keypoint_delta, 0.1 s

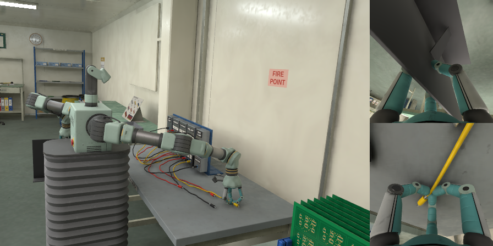R 271 652 1418, 8 99 -10, 81 -1 59, 4, tips 0 -11 131, 9 6 130, -6 6 131. L -821 599 2131, -12 97 22, 43 25 -87, 0, tips 0 7 147, 5 -6 146, -4 -6 145. Base. Camera 650, 1 18 98, 100 -6 0

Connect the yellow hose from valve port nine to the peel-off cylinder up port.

R501495499503500502496501497t500507497i494495496m509493493 L501496499524515451475486551t500462468i460526451m538526454 B500500500
